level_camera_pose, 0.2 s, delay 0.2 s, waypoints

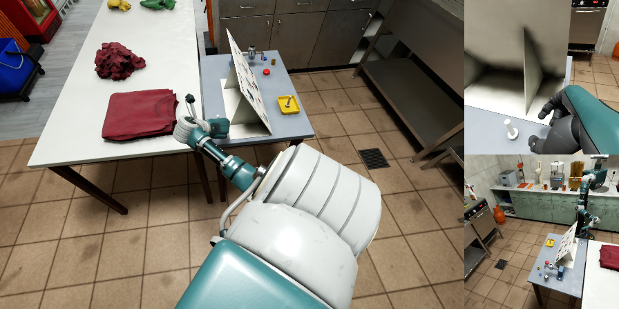R -55 649 561, -6 78 62, 99 -1 11, 17, tips 15 25 124, 15 69 125, 6 44 74, -10 41 66, -22 39 60. Base. Head -57 57. Camera 729, 0 84 54, 100 0 0
R486662390494578562599499511017t500500500i500500500m500500500r500500500l500500500 B500500500 E500500

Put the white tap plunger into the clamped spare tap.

R485670402i500499500
